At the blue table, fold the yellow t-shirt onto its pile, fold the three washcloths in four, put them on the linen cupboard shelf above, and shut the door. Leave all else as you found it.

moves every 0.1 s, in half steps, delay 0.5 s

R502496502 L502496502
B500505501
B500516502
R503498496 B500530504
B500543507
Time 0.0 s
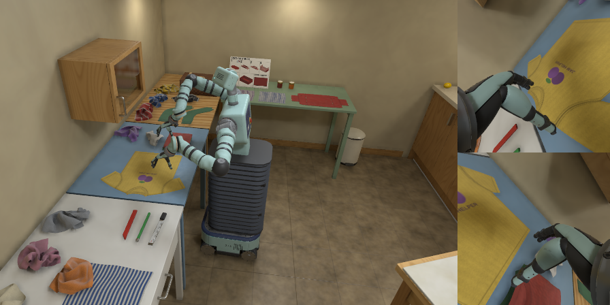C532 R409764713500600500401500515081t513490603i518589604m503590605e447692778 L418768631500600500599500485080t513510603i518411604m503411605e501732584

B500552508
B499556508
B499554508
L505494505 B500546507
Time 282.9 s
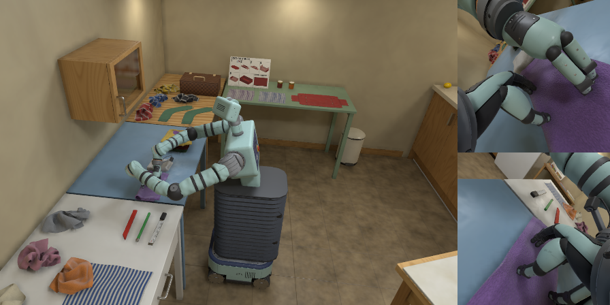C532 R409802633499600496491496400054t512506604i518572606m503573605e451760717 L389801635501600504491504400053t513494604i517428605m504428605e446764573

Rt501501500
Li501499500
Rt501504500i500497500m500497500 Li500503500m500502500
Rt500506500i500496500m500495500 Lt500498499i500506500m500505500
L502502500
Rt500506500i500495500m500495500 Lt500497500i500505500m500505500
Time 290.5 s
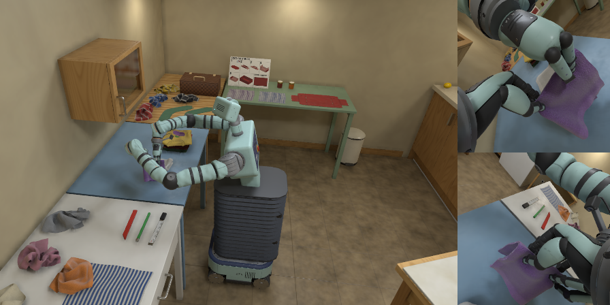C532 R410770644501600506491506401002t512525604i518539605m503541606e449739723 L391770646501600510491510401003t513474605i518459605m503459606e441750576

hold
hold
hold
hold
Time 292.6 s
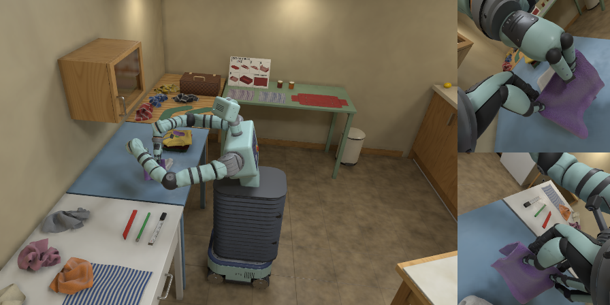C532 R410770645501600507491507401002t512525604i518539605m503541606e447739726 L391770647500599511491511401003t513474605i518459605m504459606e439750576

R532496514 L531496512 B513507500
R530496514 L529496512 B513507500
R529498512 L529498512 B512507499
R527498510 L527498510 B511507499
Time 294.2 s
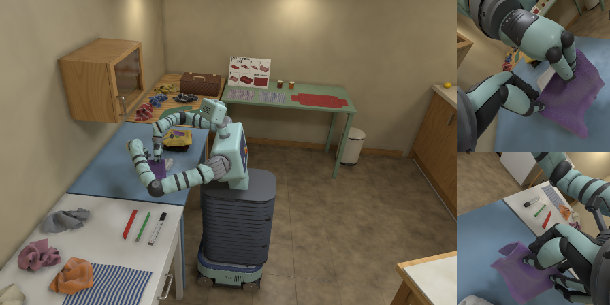C532 R410770645501600507491507401002t512525604i518539605m503541606e434739732 L391770648501599511491511401003t513474605i518459605m504459606e425752564

hold
hold
hold
hold
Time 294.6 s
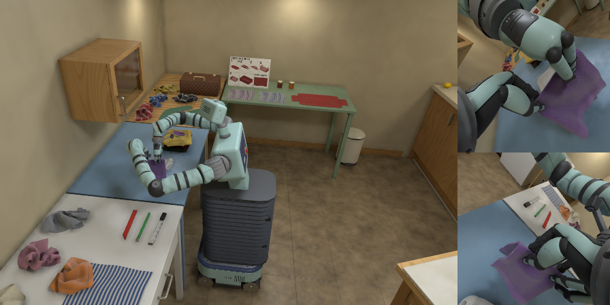C532 R410770645501600507491507401002t512525604i518539605m503541606e434739732 L391770648501599511491511401003t513474605i518459605m504459606e425752564

hold
R503496504 L501496504
R503498508 L503496506
R504498513 L502498512
R504498517 L502498516
R503500521498500500500 L503500521
R503502523 L503502521
R503504521498500502500 L504504519
R504506515 L502506514
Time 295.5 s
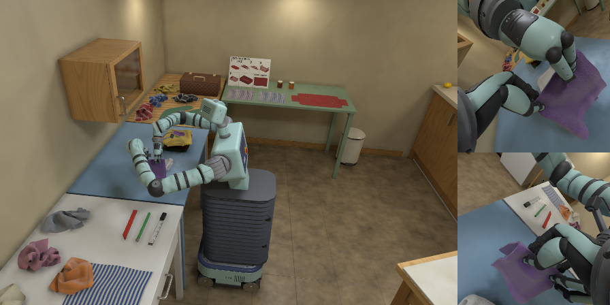C532 R410770646501600507491507401002t512525604i518539605m503541606e434739733 L391770648501599511491511401003t513474605i518459605m504459606e425752564

R504512503 L502510502502500500500
R501516492504500499500 L501516490504500499500
R501518480506500499500 L499518478504500499500
R500516472 L498516471504500501500
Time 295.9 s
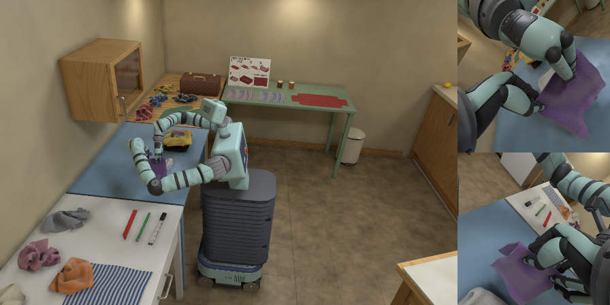C532 R410771650501600506491506401002t512525604i518539605m503541606e436740737 L391771652501599510491510401003t513474605i518459605m504459606e424753567

R500510470504502501500 L498510469504500501500
R500504470506500501500 L500504470504500501500
R500500470504500501500 L500500470504500501500
R500498468504500501500 L498498467504500499500
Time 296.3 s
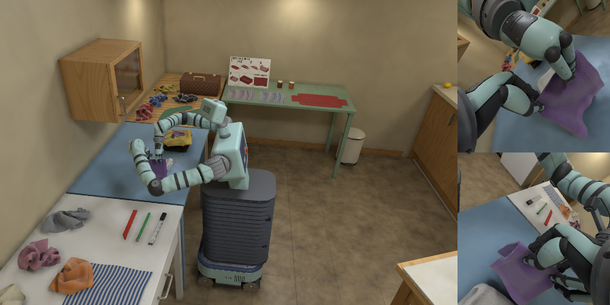C532 R410774651501600506491506401002t512525604i518539605m503541606e436742738 L391774653501599512491512401003t513474605i518459605m504459606e424755567

R500498468504500501500 L498500467506500499500
R499500466504500501500 L499500466
R498500467 L498500467504500501500
R500500470504502501500 L498500469506500501500
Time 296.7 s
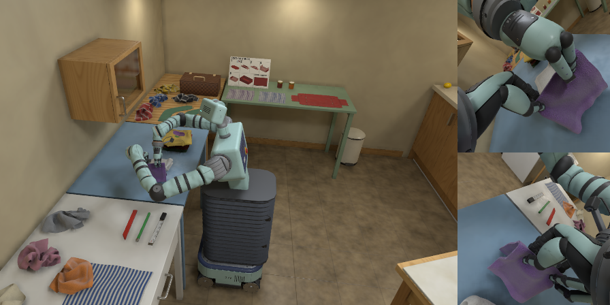C532 R410777645501599510491510401002t512525604i518539605m503541606e434742731 L391777647501599515491515402002t513474605i518459605m504459606e427758562

R500504470506502499500 L500504472506500499500
R500506470 L498508469508500499500
R500508472504500501500 L498510471508500499500
R499512474506500501500 L499512474508500499500
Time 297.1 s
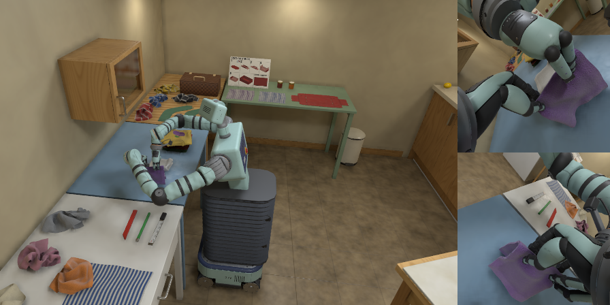C532 R409777637501599513492513401002t512525604i518539604m503541606e432741723 L390777640502598519491519402002t513474605i518459605m504459606e430760557

R499514474506500501500 L499514474508500499500
R500514472506500501500 L498516471508500499500
R501514474506500501500 L497514473508500499500
R501514474506500501500 L499514474508500499500
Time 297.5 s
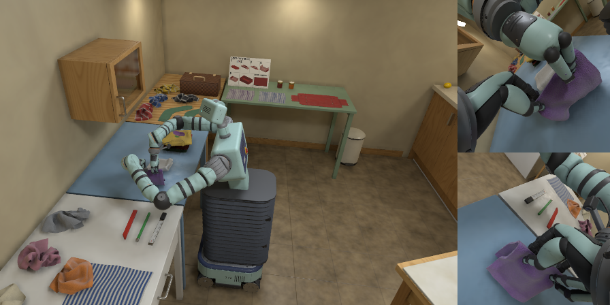C532 R408779630502599517491517402002t512525604i518539604m503541606e431740715 L389779633502597524492524403002t513474605i518459605m504458606e434762552

R501516474506500499500 L499516476506500499500
R501516474506500499500 L499516476506500501500
R499516476506500501500 L499516476
R499516476506500501500 L499518476504502501500
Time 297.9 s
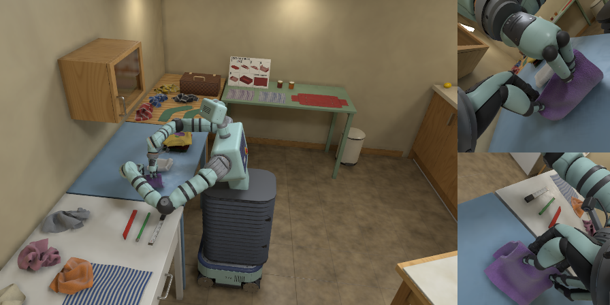C532 R408782624502598521491521403002t512525604i518539604m503541606e430740706 L388782626503595531492531405002t513474605i518459605m504458606e438766548

R501516476506500501500 L499518478504500499500
R501518478506502501500 L501518478504500499500
R501518478504502501500 L501516478504500501500
R501516478504500501500 L499516478504500501500
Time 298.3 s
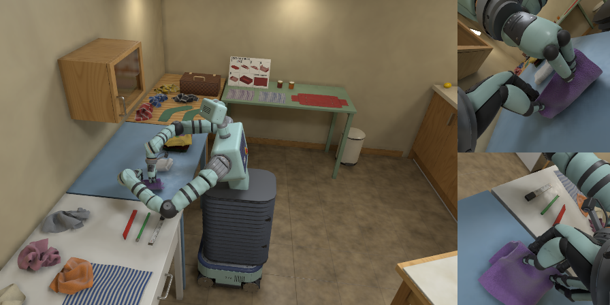C532 R407787618503596526492526404002t512525605i518539604m503541606e431741698 L388786621503593536492536407002t513473605i518458605m504458606e442769546

R501516478504500501500 L499516480504500501500
R501514480504500501500 L500514482504500501500
R500510484504500501500 L500510484
R502508488 L500510486502500500500
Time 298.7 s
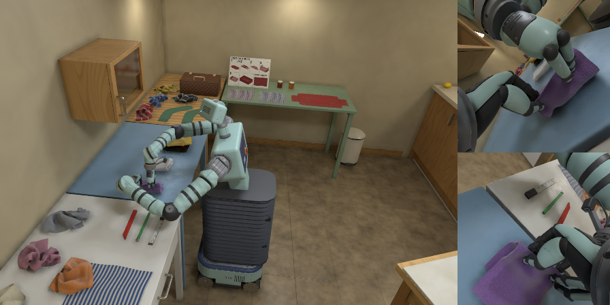C532 R406791613503595531492531405002t512525605i518539604m503540606e433742689 L387791615504592539492539408002t513473605i518458605m504458606e445772544

R503506492502500502500e509498477 L501506490
R503504494 L501504494
R503502496500500500500 L501502496500500500500
R502500498 L502500498
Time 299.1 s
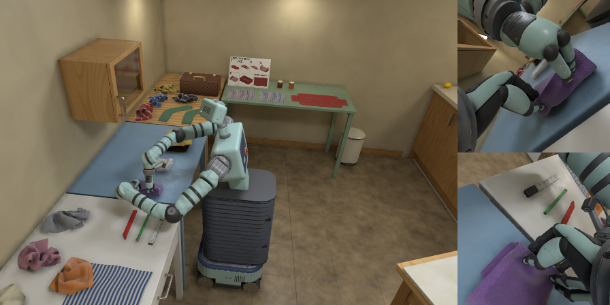C532 R406795608503594534492534406002t512525605i518539604m503540606e436744681 L387795610504591542492542410002t513473605i518458605m504458606e447774543

R502498500
L502496500500500500500
hold
hold
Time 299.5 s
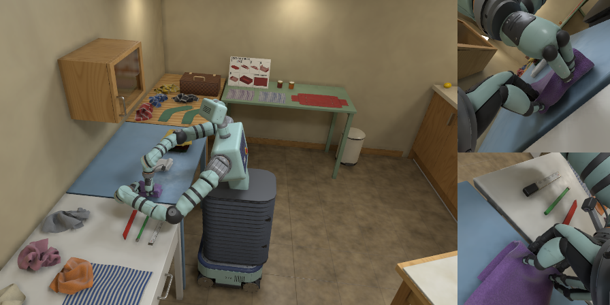C532 R406797605503594535492535407002t512525605i518539604m503540606e438744677 L386797608504590543492543410002t513473605i518458605m504458606e448775543

R504494503t505539480i496477485 Lt505461479i496526484
R504492503t504530488i498487493m501495496 L502494500t503471487i498516491m500506494
R504490501t501507498i500512502m500513501 L502490500t500495498i500492501m500489499
R504490501t500489500i500524501m500522501 L502490500t499513500i500476501m500475501
R504490501t500484500i500523500m501523499 L502490500t500517500i500476499m501479499
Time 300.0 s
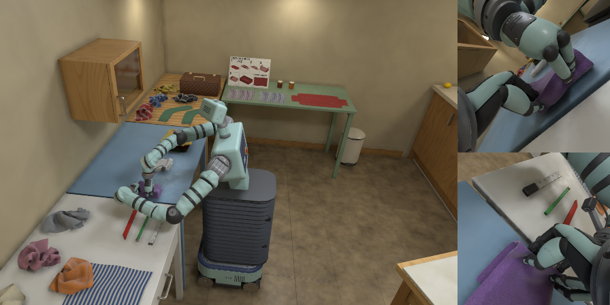C532 R406798605503594535492535407002t512525605i518539604m503540606e438744676 L386798607504590543492544410002t513473605i518458605m504458606e448775543

R502492500t500483500i499520498m501516498 L502490500t500518500i499481498m500485499
R502494502t500493500i500509499m501507499 Lt500508500i500493499m500495499
Ri500503500 Lt500501500i500499500m500499500
Li500502500
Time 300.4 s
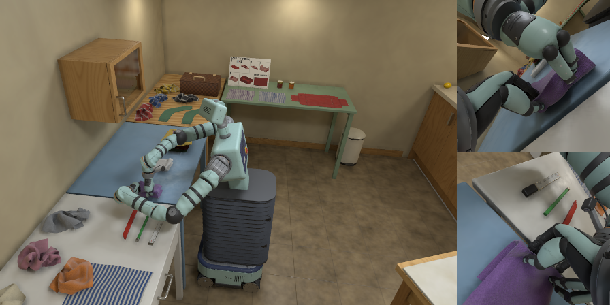C532 R406797605503593535492535407008t512527604i518546606m502548606e438744676 L386797607504590543492544410008t513473604i518452606m503451606e448775543

Rt500501500
Ri500499500
hold
hold
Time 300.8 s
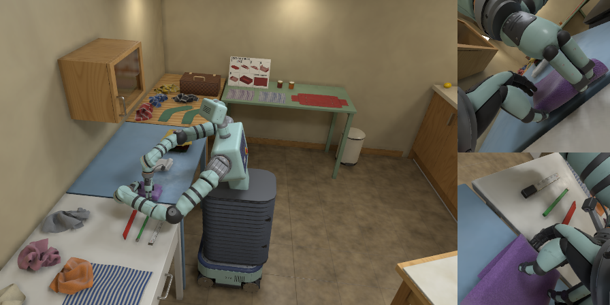C532 R406796604503593535492536407044t512511604i518568605m504567605e438743675 L386796607504590543492544410045t513490605i518432605m503433605e448774542

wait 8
R504492501 L502492498
R502484498496500501500e500488498 L503486496
R503474496492500501500e495478507 L501476492
R502466498488500502500e490476517 L500466488
R501458504484502502500e485480534 L500456488496500499500
R502452512480504501500e482482548 L499448492490498501500
R505452523478506501500 L499448496484496502500
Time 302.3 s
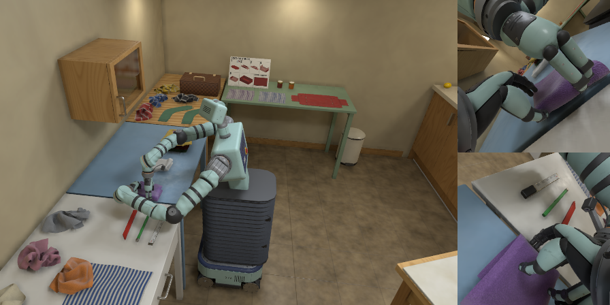C532 R406795604503594535492535407042t512512605i518567605m504567605e438743675 L386795606504590543492544410042t513488605i518433605m504433605e448774542

R508452533479508503500 L498448498482494502500
R509458540482510502500 L496452501482494500500
R509466540486512502500 L498458502484492500500
R509470540490516503500 L498464502488490500500
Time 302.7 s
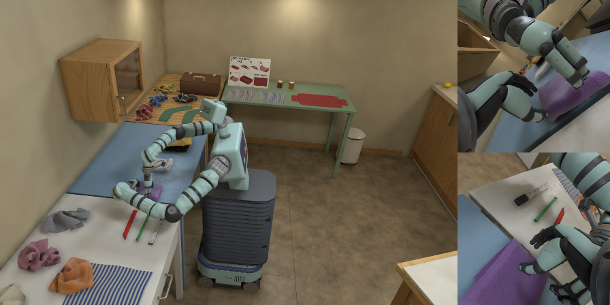C532 R405788603502597525490525404042t512512605i518567605m504567605e436738680 L386788604504591541492542409042t513488605i518433605m504433605e447770540

R509470538492520501500 L500466502492490501500
R509472538494520501500 L499468504494488501500
R509474540494520501500 L499470506494488499500
R509474541494522501500 L499472506494488499500
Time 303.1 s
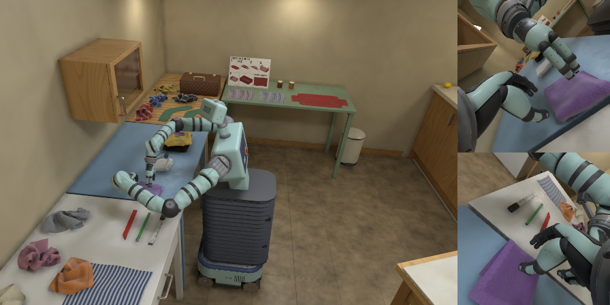C532 R406779610501600510483510402042t512512605i518567605m504567605e432734696 L384778603502596529496529404042t513488605i518433605m504433605e444761539

R508476543494522501500 L499474506494488499500
R508480543494520501500 L501478506494488499500
R508484543494520501500 L501482506494490501500
R509488540496518501500 L501486506494490501500
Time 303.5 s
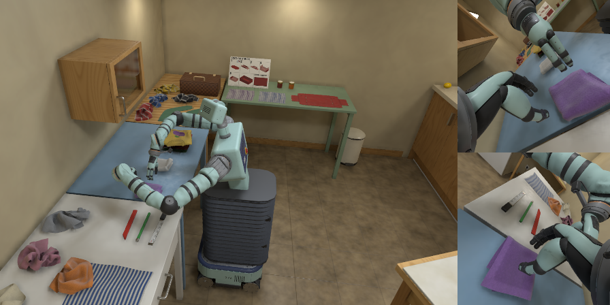C532 R408773618500600504469503405042t512512605i518567605m504567605e431729709 L384771603499597523505523403042t513488605i518433605m504433605e444755538

R508490533498514502500 L501490506494492499500
R507494523498510502500 L501494506496494499500
R504496515498506502500 L501496504
R503498508
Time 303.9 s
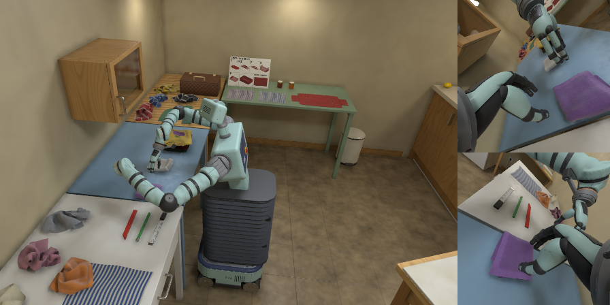C532 R409769627499600498454498411042t512512605i518567605m504567605e433724720 L383767604498598518514518403042t513488605i518433605m504433605e443751537

hold
L504496503
hold
hold
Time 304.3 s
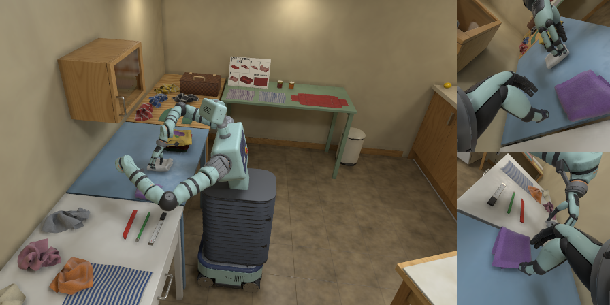C532 R410768633497600496445495416042t512512605i518567605m504567605e435722727 L383766605497599514519514403042t513488605i518433605m504433605e443749537

L502496500500498500500
L499496496498496500500
L497494492498492500500
L493494489500488500500
L490494483500484500500
L489494476498480500500
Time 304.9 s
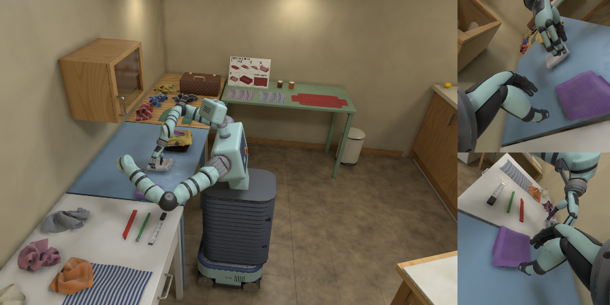C532 R410768633497600496445495417042t512512605i518567605m504567605e435722728 L383766605497599514519515403042t513488605i518433605m504433605e443749537

L485494474498476500500
L482494469498472500500
R502496502 L480494467498470500500
L478494467498470500500
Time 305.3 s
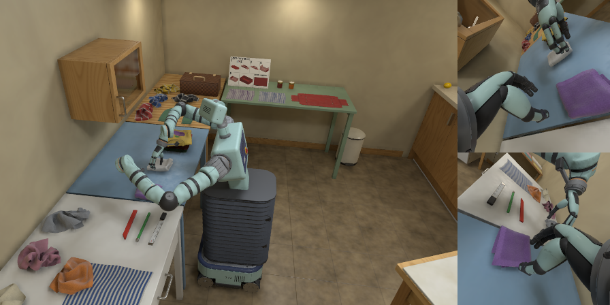C532 R410768633497600496445495417042t512512605i518567605m504567605e435722728 L381765603497599514525514404042t513488605i518433605m504433605e444748536

L478494467498470500500
L478494467498470502500
L476494467498470502500
L476496465498470500500
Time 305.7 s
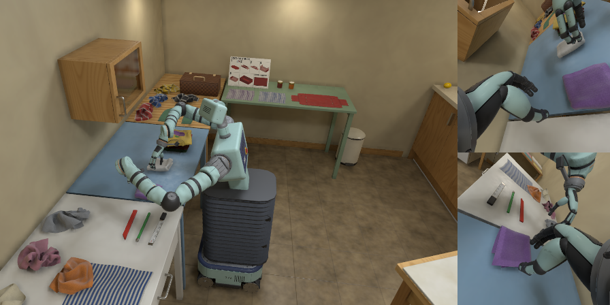C532 R410768633497600496445495417042t512512605i518567605m504567605e435722728 L378765596495599512542513410042t513488605i518433605m504433605e447746534

L476496467498470500500
L476496467498470500500
L476496467498470500500
L476496467500470502500
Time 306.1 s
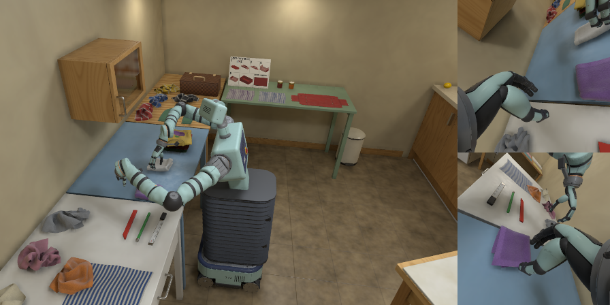C532 R410768633497600496445495417042t512512605i518567605m504567605e435722728 L372764589493599509561512422042t513488605i518433605m504433605e449744531

L476498467500470502500
L476500467500470502500
L474502466498470502500
L474502466500470502500
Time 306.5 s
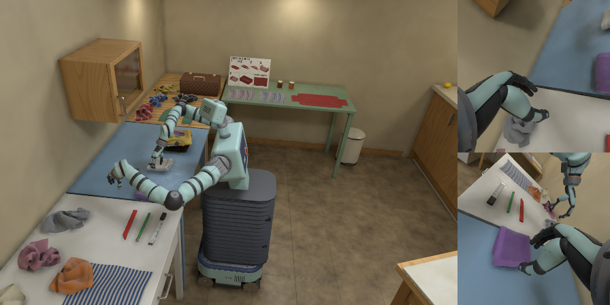C532 R410768633497600496445495417042t512512605i518567605m504567605e435722728 L366764580492599507578510438042t513488605i518433605m504433605e450742531

L474504466500470502500
L474506466500470502500
L472508468500470502500
L472508468498470502500
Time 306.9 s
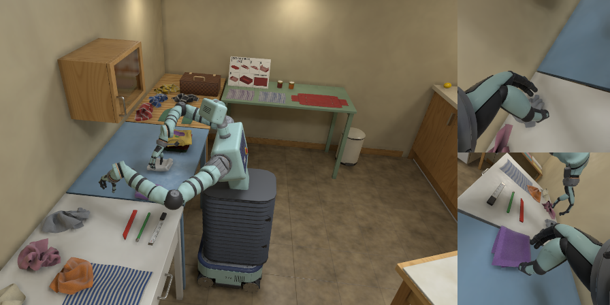C532 R410768633497600496445495417042t512512605i518567605m504567605e435722728 L360765573490599505590511457042t513488605i518433605m504433605e450741531

L472510466497470504500
L472512466499470504500
L472512468500472502500
L472510470500472502500
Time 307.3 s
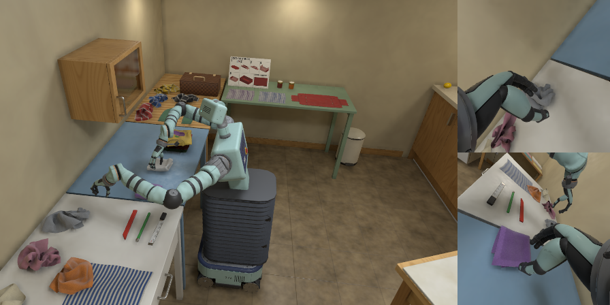C532 R410768633497600496445495417042t512512605i518567605m504567605e435722728 L353766564489599503597512479042t513488605i518433605m504433605e448741532

L475510473498474502500
L479508477498478502500
L484506482500482502500
L490504487500486502500
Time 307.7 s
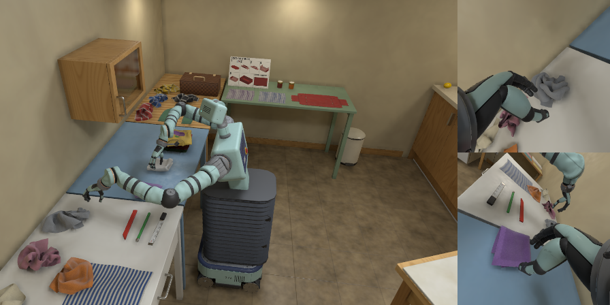C532 R410768634497600496445495417042t512512605i518567605m504567605e435722728 L346770556487599500599513502042t513488605i518433605m504433605e445742535

L493502491
L497500496498496500500
hold
hold
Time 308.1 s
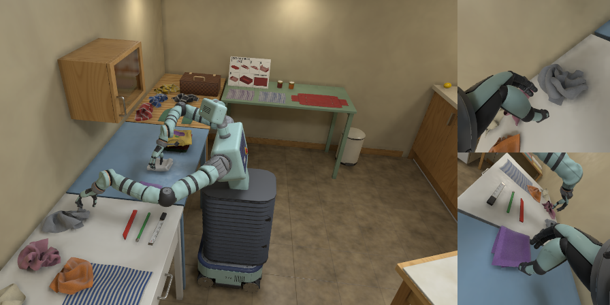C532 R410768634497600496445495417042t512512605i518567605m504567605e435722728 L340773550487599497597513521042t513488605i518433605m504433605e441744539

hold
hold
L506494499500498502500
L511494495500496502500
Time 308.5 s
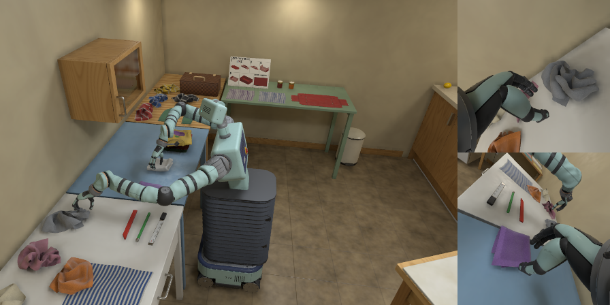C532 R410768633497600496445495417042t512512605i518567605m504567605e435722728 L338774547487599496595514527042t513488605i518433605m504433605e439744541

L519492490500494502500
L526488485500490502500
L535486478497486504500
L544486474497484504500
L549482468499482504500
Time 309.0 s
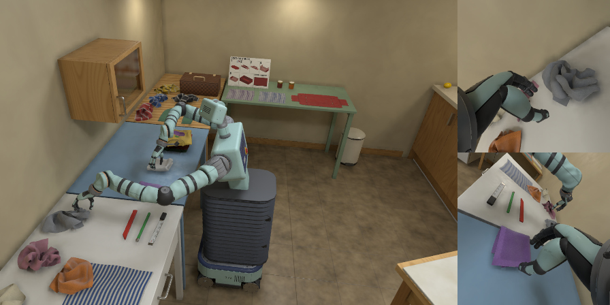C532 R410768634497600496445495417042t512512605i518567605m504567605e435722728 L338774547487599495595514528042t513488605i518433605m504433605e439744541

L553480465497480504500
L555482463497478506500
L555482463497478506500
L556482461497478504500
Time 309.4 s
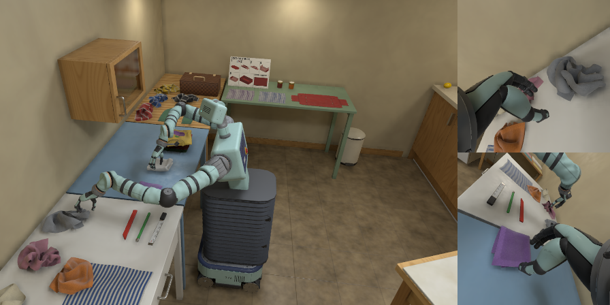C532 R410768633497600496445495417042t512512605i518567605m504567605e435722728 L343773543485599493592516535042t513488605i518433605m504433605e444743536

L556482461497478504500
L554482461497478506500
L554482461495480505500
L553484463496480503500
